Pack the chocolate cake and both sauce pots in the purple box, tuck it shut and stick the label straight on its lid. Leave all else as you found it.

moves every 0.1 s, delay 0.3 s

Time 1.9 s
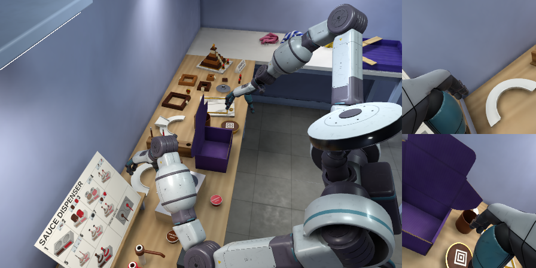C541 R548753601500600500405500532119t521486652i530630654m506630655e639615557 L433757486500600500595500469119t521513652i530370654m506370654e497759385

hold
L502499498
L506497494e497498490
L512495488500501501500e493494478
L518493482500502501500e495497474
L525491476501502500500e500505474
L531489471501502500500
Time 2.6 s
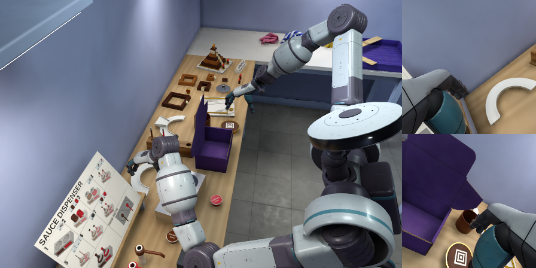C541 R548753601500600500405500532119t521486652i530630654m506630655e639615557 L434757484500600500595500469119t521513652i530370654m506370654e496759384

L533488466500503501500
L532489463500503501500
L528490459500503500500
L522492456500503499500
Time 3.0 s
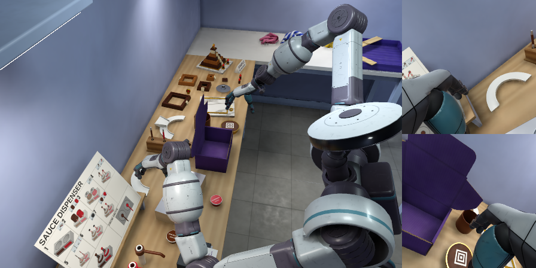C541 R548753601500600500405500532119t521486652i530630654m506630655e639615557 L446752473498600501594503466119t521514652i530370654m506370654e496760372

L515495453500502500500e507504458
L509497451500502500500
L506499448500502500500
L503499447500502500500
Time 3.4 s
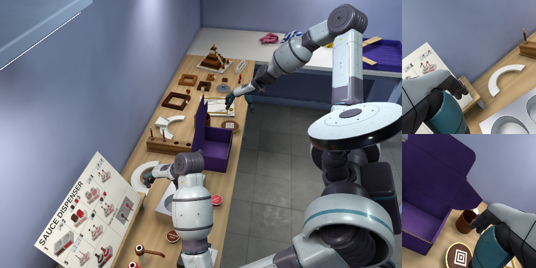C541 R548753601500600500405500532119t521486652i530630654m506630655e639615557 L457748456496600502592505462119t521514652i530370654m506370654e499765357

L502500447500502500500
L502500447500502500500
L502500447500502500500
L502499447500502500500
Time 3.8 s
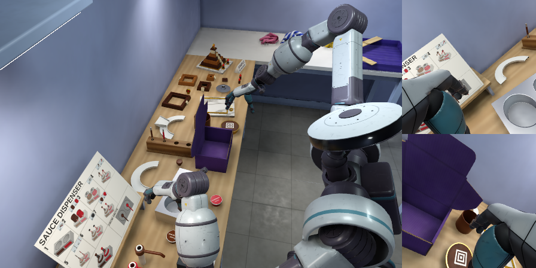C541 R548753601500600500405500532119t521486652i530630654m506630655e639615557 L460748433494600503591507459119t521514652i530370654m506370654e505766336

L502499448500502501500
L502500449500502501500
L502500455
L502500462500501500500
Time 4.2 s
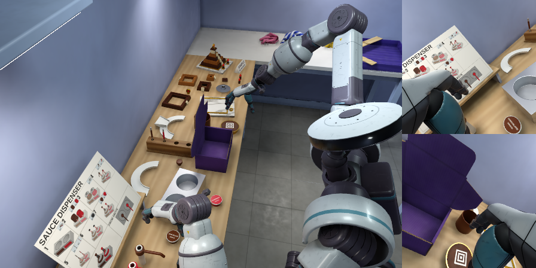C541 R548753601500600500405500532119t521486652i530630654m506630655e639615557 L462747410493600504589508456119t521514652i530370654m506370654e516765313

L501500473
L500500482499501500500
L500500490
L500500496
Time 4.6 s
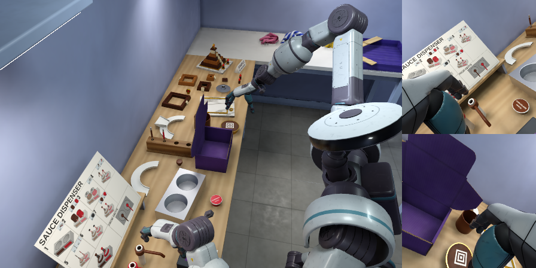C541 R548753601500600500405500532119t521486652i530630654m506630655e639615557 L463747392492600505588509454119t521514652i530370654m506370654e529762294

hold
hold
hold
B498498501
B495494501
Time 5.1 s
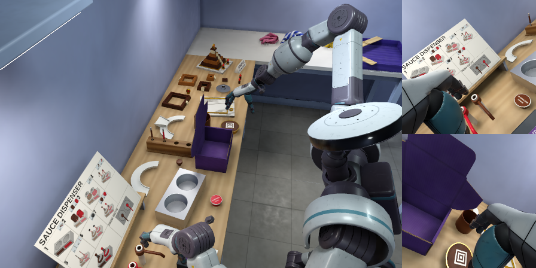C541 R548753601500600500405500532119t521486652i530630654m506630655e639615557 L463747388492600504588509453119t521514652i530370654m506370654e533760289

B492490502
B490486503
B487483504
B484479505
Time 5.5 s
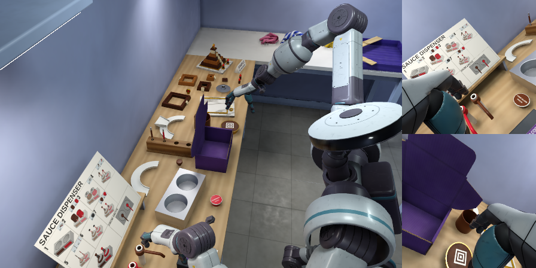C541 R549753602500600500405500531119t521486652i530630654m506630655e640615558 L465748389493600504588508453119t521514652i530370654m506370654e534760290

B481476506
B479473506
B477470506
B476468507
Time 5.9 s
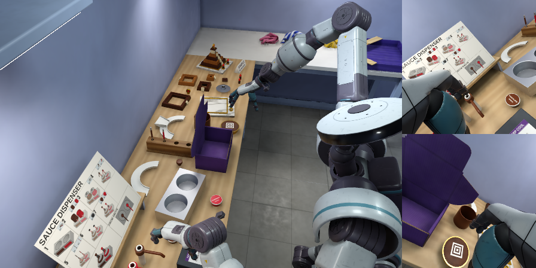C541 R555753607500600500405500530119t521486652i530630654m506630655e646615563 L473747393492600504589508455119t521514652i530370654m506370654e543760294

B474466508
B473464508
B471463508
B471462509
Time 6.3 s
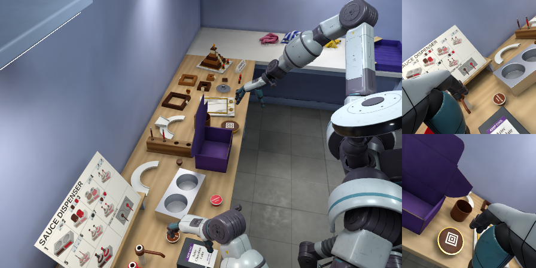C541 R565753615500600500404500528119t521486652i530630654m506630655e656615572 L488747399492600504590509456119t521514652i530370654m506370654e559760302

B470461509
B470461509
B471462509
B471463509
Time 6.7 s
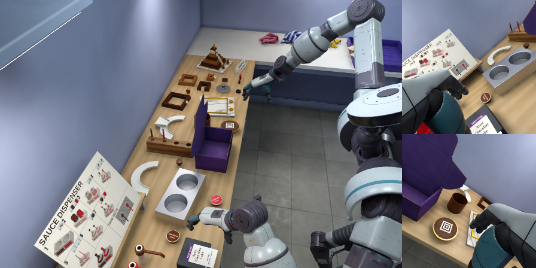C541 R577753625500600500403500526119t521486652i530630654m506630655e669615585 L505747407492600503591509459119t521514652i530370654m506370654e578760311

B472463508
B473465508
B474467508
B476469507
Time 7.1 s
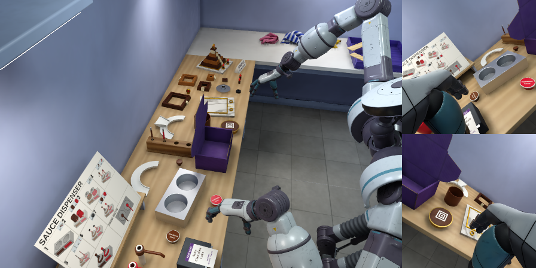C541 R588753635500600500403500523119t521486652i530630654m506630655e681615598 L523747416492600503592509461119t521514652i530370654m506370654e598760322

B478471506
B480474506
B482477505
B485480504
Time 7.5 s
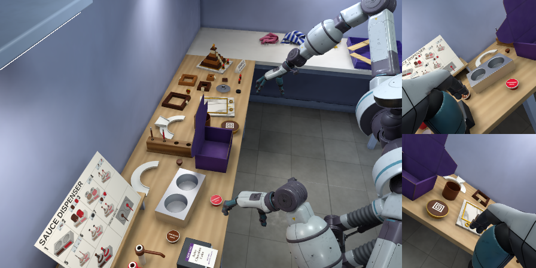C541 R598753645500600500402500521119t521486652i530630654m506630655e692615609 L538747424492600503593509463119t521514652i530370654m506370654e616760332

B488484504
B491488503
B493491502
hold
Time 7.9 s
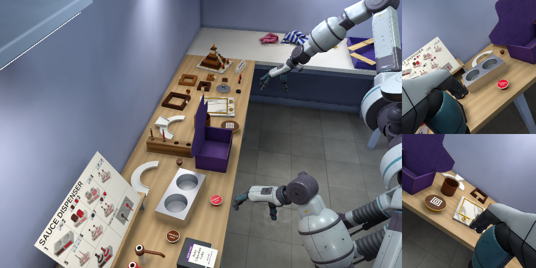C541 R605753651500600500402500519119t521486652i530630654m506630655e700615618 L547747429492600503593509465119t521514652i530370654m506370654e628760339

hold
hold
hold
hold
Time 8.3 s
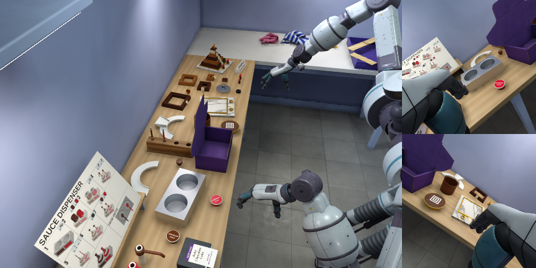C541 R607753653500600500402500519119t521486652i530630654m506630655e703615621 L551747431492600503593509465119t521514652i530370654m506370654e632760342

hold
hold
Rt500497499i500505498m500502499
Rt499487494i500514493m500510495
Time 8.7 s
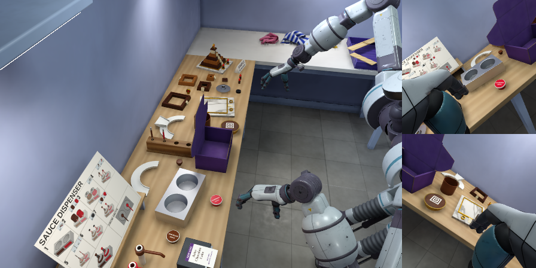C541 R606753653500600500402500519119t521486652i530630654m506630655e703615621 L550747431492600503593509465119t521514652i530370654m506370654e632760342

Rt498478487i500522486m500515489
Rt501474482i500526480m500524482
Rt499481485i500515486m500522482
Rt501490489i500511488
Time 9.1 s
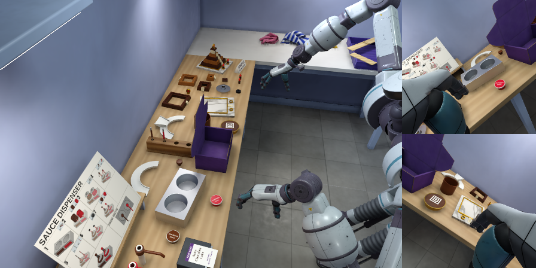C541 R606753653500600500402500519119t521479649i530636651m506636652e703615621 L550747431492600503593509465119t521514652i530370654m506370654e632760342

Rt500496495
hold
hold
hold
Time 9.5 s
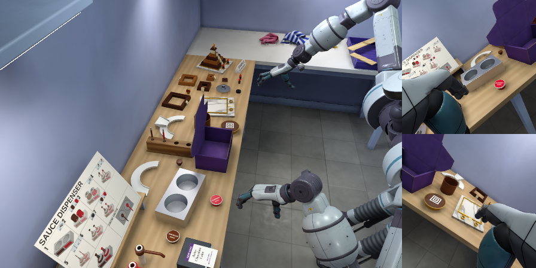C541 R606753653500600500402500519119t521456631i530657633m506660633e703615621 L550747431492600503593509465119t521514652i530370654m506370654e632760342

R499500502500500501500
R498499504501501502500
R497498507502501503500
R496498509502501504500
R495499511502502505500
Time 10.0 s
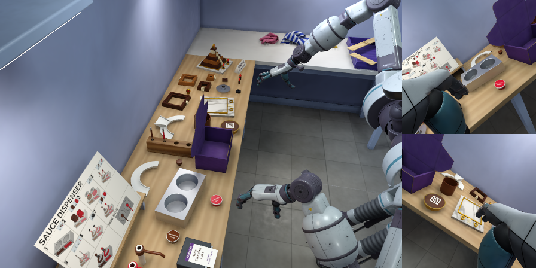C541 R606753653499600500402499519119t521456630i530660631m506661632e703615622 L550747431492600503593509465119t521514652i530370654m506370654e632760342

R494498513503502505500
R494498514503502505500
R493498515503503506500
R493499516503504507500
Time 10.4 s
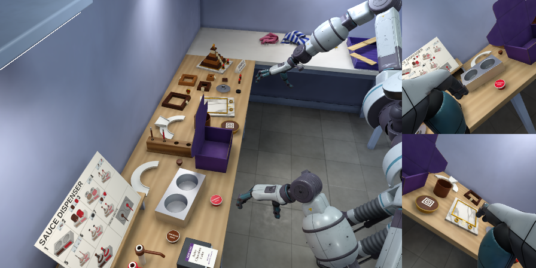C541 R604752658493600503403492521119t521456630i530660631m506661632e708619625 L550747431492600503593509465119t521514652i530370654m506370654e632760342

R492500517504504506500e523529517
R492502517504504506500e523532517
R491503518504505506500e523537518
R490505516503505505500e521539518
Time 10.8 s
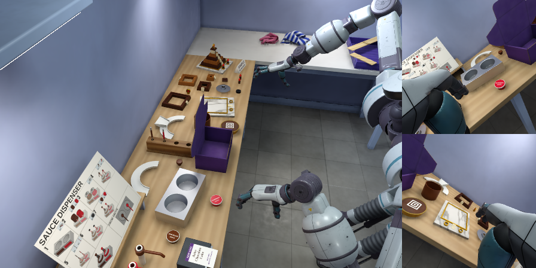C541 R600751664485598508405483525119t521456630i530660631m506661632e715627630 L550747431492600503593509465119t521514652i530370654m506370654e632760342

R489506513503504504500e518540517
R489509511502504503500e515544517
R488510509501504502500e512546516
R485511505501503501500e508547515
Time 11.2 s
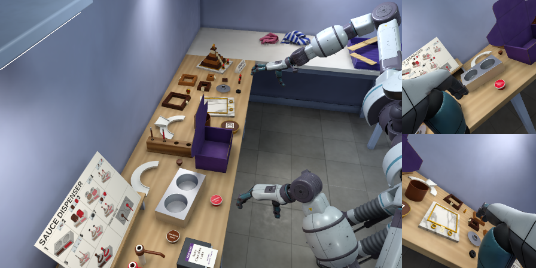C541 R596753671478597514408475531119t521456630i530660631m506661632e724641637 L550747431492600503593509465119t521514652i530370654m506370654e632760342

R483512500500502500500e503548514
R481513496499501499500e499548513
R479513492499500498500e494549512
R477513487499498497500e491546510
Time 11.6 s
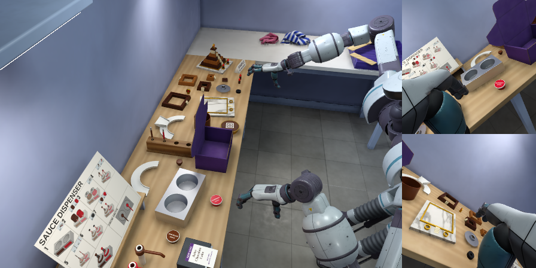C541 R590758674477596516410473535119t521456630i530660631m506661632e728660644 L550747431492600503593509465119t521514652i530370654m506370654e632760342

R475512483498497497500e487544508
R473510479498496496500e482541507
R472507476498494496500e478539506
R473504475497492495500e478538504
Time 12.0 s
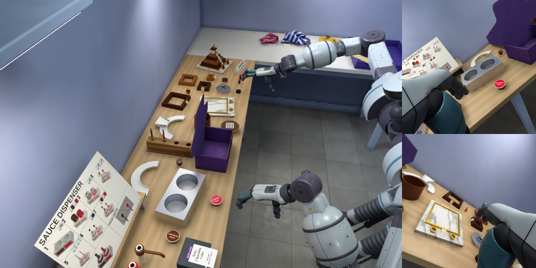C541 R581763669481597513409477534119t521456630i530660631m506661632e726680649 L550747431492600503593509465119t521514652i530370654m506370654e632760342

R473504471497491495500e474534503
R473498470498491496500e473530501
R471496466498489495500e468530500
R473496465498488495500e468525499
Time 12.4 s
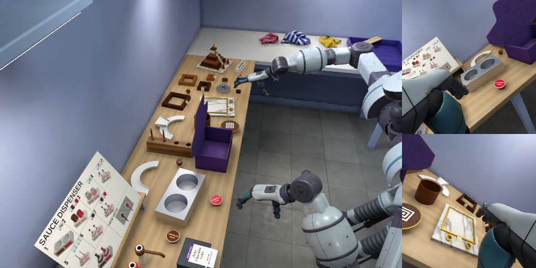C541 R569767658487599507404485525119t521456630i530660631m506661632e717698652 L550747431492600503593508465119t521514652i530370654m506370654e632760342

R477492469498489496500e470519498
R480491470499489496500e470518497
R482490471499488497500e472514497
R483490472499489497500e475511497
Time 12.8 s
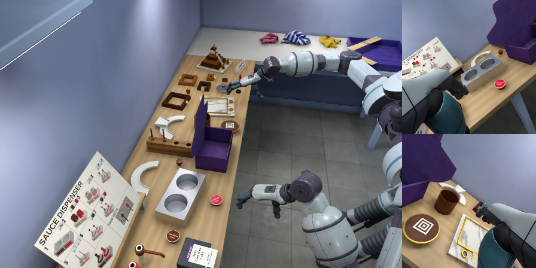C541 R558765643493600503401493509119t521456630i530660631m506661632e704710651 L550747431492600503593508465119t521514652i530370654m506370654e632760342

R485490475499490498500
R488490478499491498500
R491491481499492498500
R492492484500494499500
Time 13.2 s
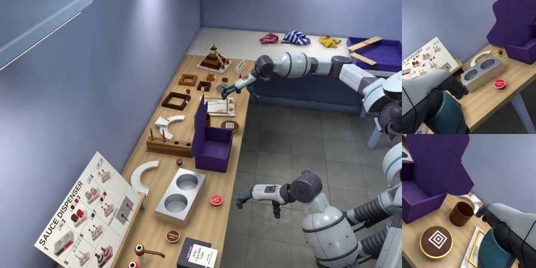C541 R551760631498600501400498492119t521456630i530660631m506661632e692716650 L550747431492600503593509465119t521514652i530370654m506370654e632760342

R494494489500495499500
R496496492500496500500
R498498496
hold
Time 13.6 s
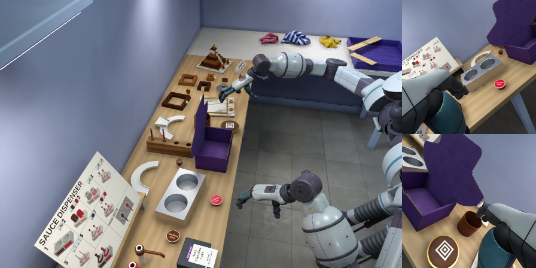C541 R547756623500600500402500481119t521456630i530660631m506661632e684719648 L550747431492600503593509465119t521514652i530370654m506370654e632760342

hold
hold
R499504499t500503502i500497503m500497503
R497508498500499499500t500506504i500493506m500493506
R495513496500498499500t500509509i500490509m500490509
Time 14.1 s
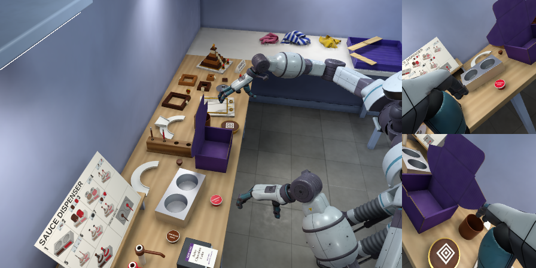C541 R547756621500600500402500478119t521456630i530660631m506661632e682720648 L550747431492600503593509465119t521514652i530370654m506370654e632760342

R492517494500498500500t500511510i500489510m500489510
R491521493500497500500t500511509i500489509m500489509
R491521494500497500500t500510506i500489508m500489508
R492521494500497500500t500507504i500494504m500494504
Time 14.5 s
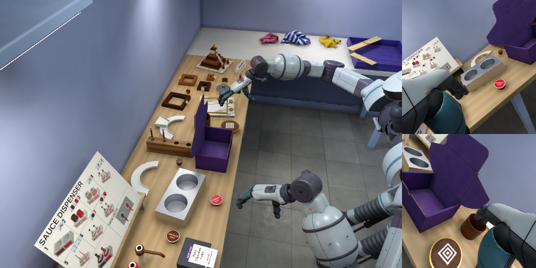C541 R545760620500600500403500477119t521463637i530652638m506653639e681721647 L550747431492600503593509465119t521514652i530370654m506370654e632760342

R492522493i500495504m500495504e493508496
R492522494500498501500t500503502i500496503m500496503e494506497
R492523494500497501500t500503502i500496503
R494528496i500496502m500497501
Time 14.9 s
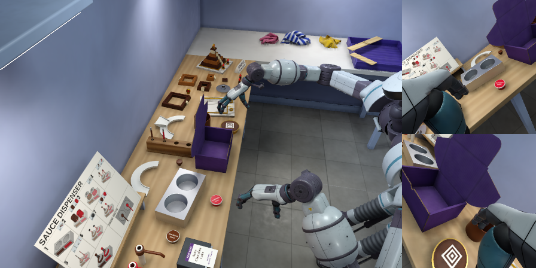C541 R541769617501600500404501472119t521474645i530641646m506642648e677726645 L550747431492600503593509465119t521514652i530370654m506370654e632760342

R496531498t500507501i500491503m500494501
R499535499t500498499i500499500m500499500
R500536499t501500500
R500531500501500500500t500507502i500497501m500498500
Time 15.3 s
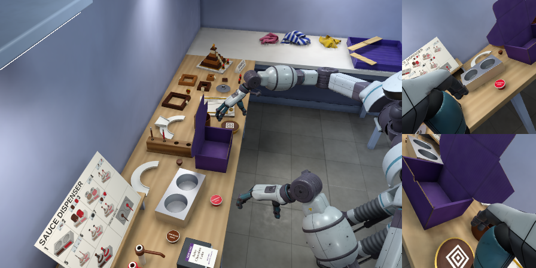C541 R538780615500600500405500470119t521478647i530636650m506637650e674730643 L550747431492600503593509465119t521514652i530370654m506370654e632760342

R500525500t500500501i500502499m500501500
R500516500t500502501i500499500m500499500
R500509500t500496499i500504499m500503500
R500503500
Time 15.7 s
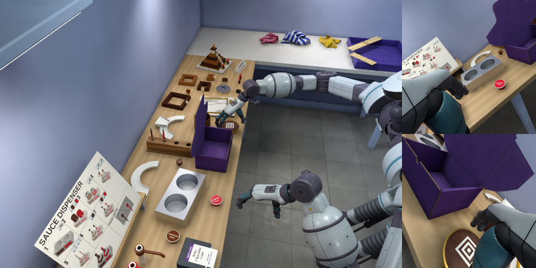C541 R538794615500600501405500470119t522483648i530633651m506635651e674735642 L550747431492600503593509465119t521514652i530370654m506370654e632760342

hold
Rt500499500
hold
Rt500500501i500497501m500498501
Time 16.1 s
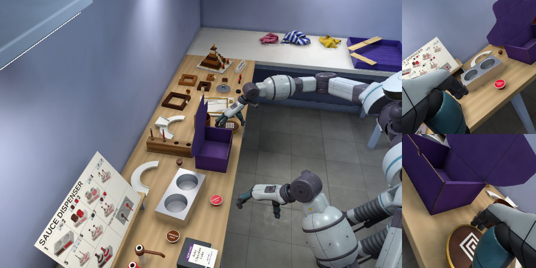C541 R538798614500600501405500470119t521480648i530636650m506637651e674737641 L550747431492600503593509465119t521514652i530370654m506370654e632760342

Rt500504502i500494503m500495503
Rt500505503m500495503
Rt500506503m500495503
Rt500505502i500496502m500494501
Rt500506502m500494501
Rt500505502i500501500m500495500
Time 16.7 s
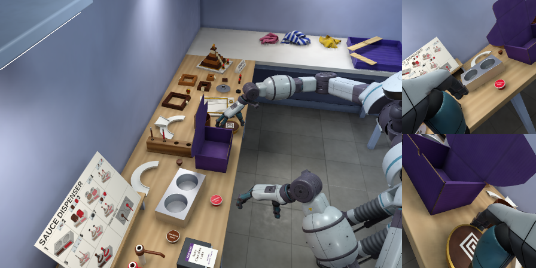C541 R538798614500600501405500470119t521482650i530631652m506633654e674737641 L550747431492600503593509465119t521514652i530370654m506370654e632760342

Rt500503501m500495500
Rm500495500
Rt500504501m500495500
Rt500506500m500495500
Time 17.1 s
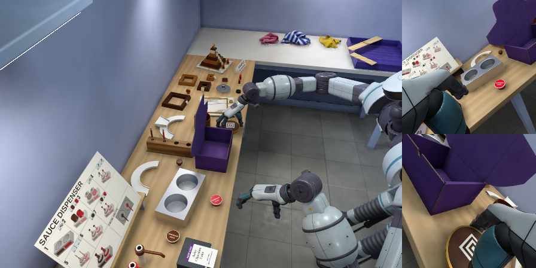C541 R538798614500600501405500470119t521489653i530630653m506626655e674737641 L550747431492600503593509465119t521514652i530370654m506370654e632760342

Rt500502500i500498501m500499500
Rt500504501i500495502m500499500
Rt500506502i500493502m500497500
Rt500509502i500494502
Rt500510502
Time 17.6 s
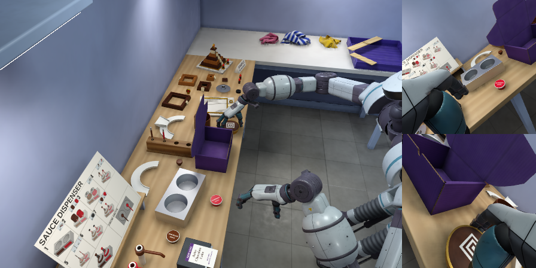C541 R538798615500600501405500470114t522492653i530631653m506622654e674737641 L550747431492600503593509465119t521514652i530370654m506370654e632760342

R500500500i500497501
R500496500
R500490500
R500477500
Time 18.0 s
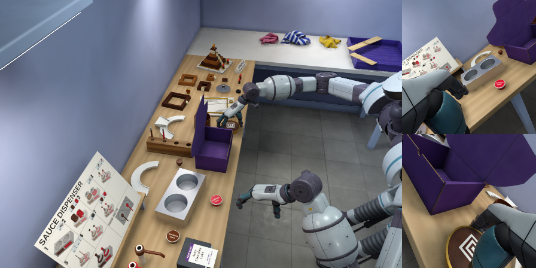C541 R538798615500600501405500470113t521492653i530628654m506622654e674737641 L550747431492600503593509465119t521514652i530370654m506370654e632760342

R500465499e499485505
R500455497500499500500
R499452494
R496457481499498500500
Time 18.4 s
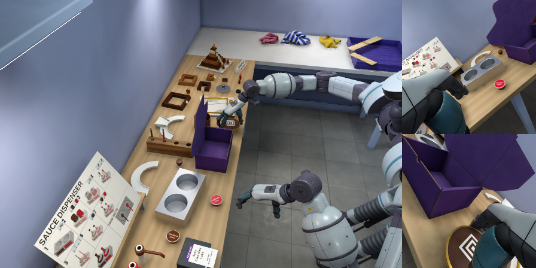C541 R538791614500600501405500470113t521492653i530628654m506622654e675736642 L550747431492600503593508465119t521514652i530370654m506370654e632760342

R494466469499496500500
R491473458500495499500
R489478454500495499500e475500492
R485484450500494500500e471502489
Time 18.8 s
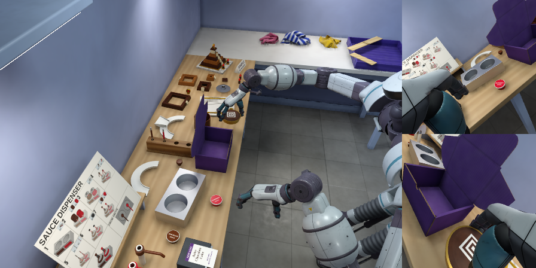C541 R538773609500600500406500467113t521492653i530628654m506622654e673730643 L550747431492600503593509465119t521514652i530370654m506370654e632760342

R481490451500494500500e467506486
R477496451500494500500e463509482
R474498452500494500500e462509479
R473499452500494501500e462507477
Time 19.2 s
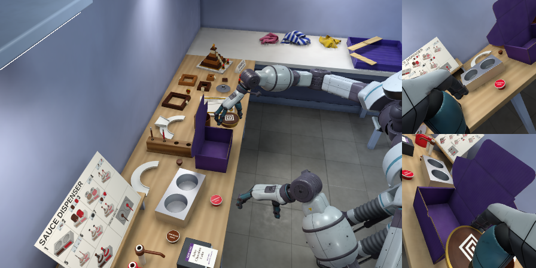C541 R533764589500600501409500459113t521492653i530628654m506622654e662730639 L550747431492600503593508465119t521514652i530370654m506370654e632760342

R474501452500494500500e463507476
R475503453500495500500e464507475
R477505456500495501500e468506475
R482504466500496501500
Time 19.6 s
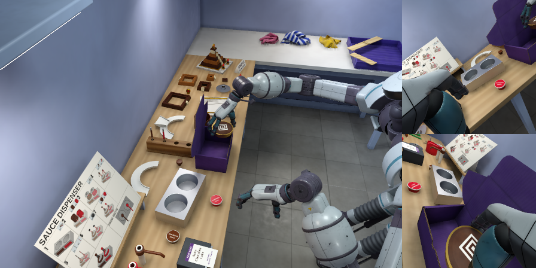C541 R522764567500600501413500451113t521492653i530628654m506622654e646733630 L550747431492600503593508465119t521514652i530370654m506370654e632760342

R488503478500497501500
R495503490
R499500497
hold
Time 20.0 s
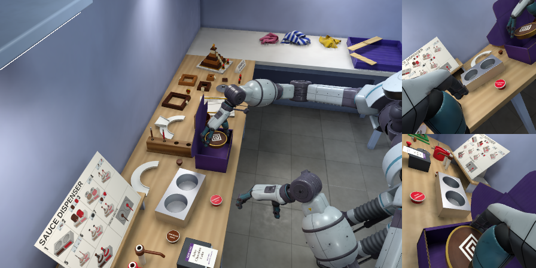C541 R513766550500600501416501446113t521492653i530628654m506622654e632736619 L550747431492600503593508465119t521514652i530370654m506370654e632760342

hold
R500507500
R500516501
R500527502i499497501m501496501
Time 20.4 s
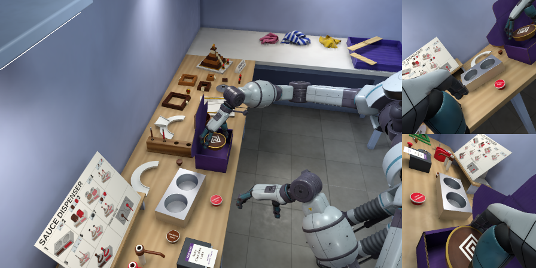C541 R512766549500600501417500445113t521492653i530628654m506622654e630737617 L550747431492600503593509465119t521514652i530370654m506370654e632760342

R500533502
R501538501
R500536501
R500532500e505511498
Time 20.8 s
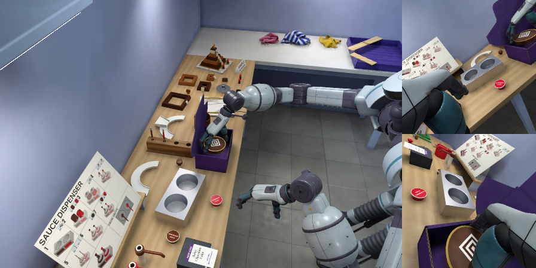C541 R512775549500600501417500445113t521492653i530628654m506622655e632739617 L550747431492600503593509465119t521514652i530370654m506370654e632760342

R500527500e504508499
R501521501
R500515500
R500509500
